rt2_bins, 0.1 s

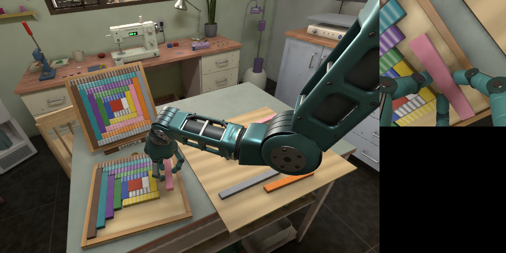R 488 127 67, 0 -1 -100, -100 1 0, 31, tips 0 -23 152, 21 12 152, -20 12 152. Base. Camera 73 330 583, 64 -48 -60, -64 -76 -7

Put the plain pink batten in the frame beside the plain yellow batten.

0 131 130 128 128 128 132 228 128 128 128 128 128 128 128 128 128 128 128 128
